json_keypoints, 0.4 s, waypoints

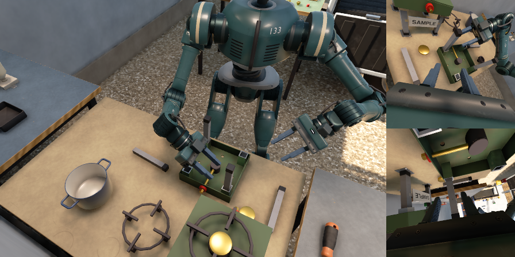R 559 -63 130, 21 79 -58, -97 25 -1, 48. L 483 130 195, 32 -73 -61, -74 -59 32, 48. Base. Camera 990 -11 803, -65 -17 -74, -24 97 -2
{"right": {"points": [534.1, -157.5, 199.8, 592.4, -71.8, 130.3, 526.4, -54.5, 129.8]}, "left": {"points": [444.8, 217.3, 268.0, 458.1, 109.8, 206.1, 508.5, 150.4, 184.1]}, "base": [0.0, 0.0, 0.000]}

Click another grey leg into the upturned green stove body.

{"right": {"points": [534.2, -157.6, 199.6, 592.5, -71.9, 130.2, 526.4, -54.6, 129.7]}, "left": {"points": [481.2, 200.0, 229.9, 513.2, 122.6, 137.3, 545.8, 181.4, 124.7]}, "base": [0.1, 0.1, 0.000]}
